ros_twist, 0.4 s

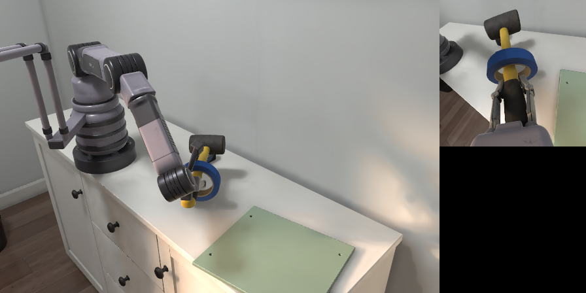R 339 -324 113, 8 83 -55, 100 -10 0, 28. Camera 441 -1123 644, -4 88 -47, 100 3 -3

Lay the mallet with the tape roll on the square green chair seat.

twist: {linear: {x: 0.050, y: -0.075, z: 0.002}, angular: {x: 0.00, y: 0.01, z: -0.64}}
gripper: {position: 0.000}
